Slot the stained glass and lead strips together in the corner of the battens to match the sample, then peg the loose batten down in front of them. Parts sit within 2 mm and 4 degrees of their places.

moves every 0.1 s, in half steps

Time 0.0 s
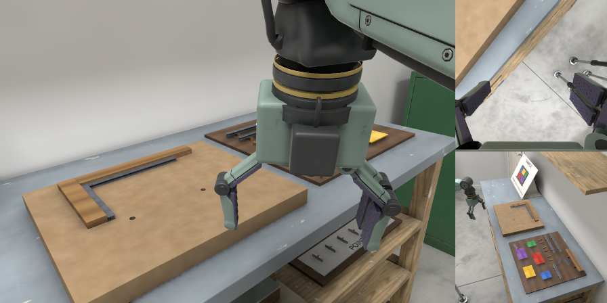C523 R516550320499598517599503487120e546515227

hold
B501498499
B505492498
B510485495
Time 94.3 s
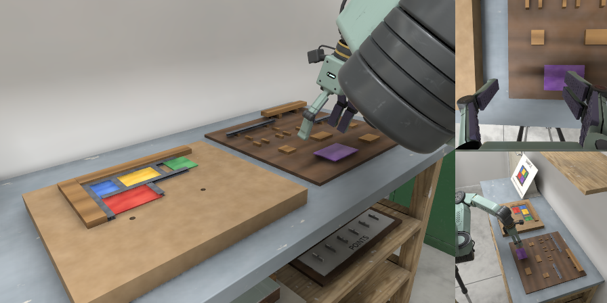C523 R548556410478595520577505564102e534510312

R576510536507502492500e479492550
R558506528504502493500e476504546
R538506519503502495500e473522540
R519504511e481522526
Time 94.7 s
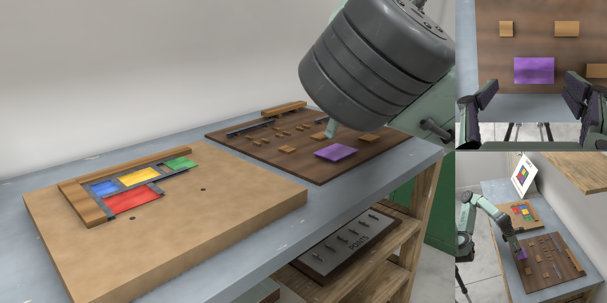C523 R561557416482595524578499563102e529511323

hold
hold
hold
R495514504491500492500
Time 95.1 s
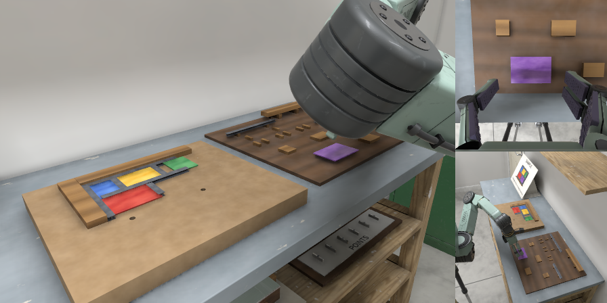C523 R562558416483596523578499563102e529512324

R492526509483500486500
R489534515478500483500
R489538515475500484500
R491534511478500485500
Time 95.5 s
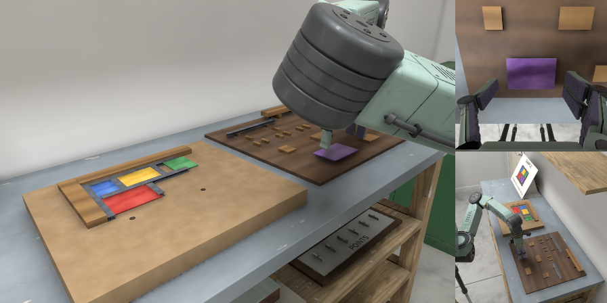C523 R559566419496600506578500563102e525513333

R496526507484500488500
R499522502
R500522500498500499500
hold
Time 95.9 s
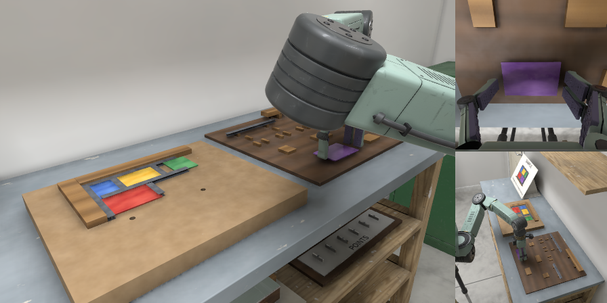C523 R559570420500600500578500563102e524515337

R500504500
hold
hold
R500500500500500500476
hold
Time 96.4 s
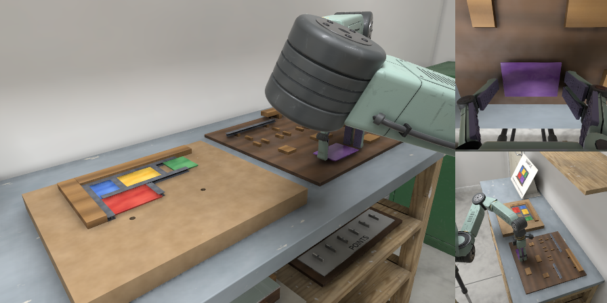C523 R559571420500600500578500563101e524515337

hold
hold
hold
hold
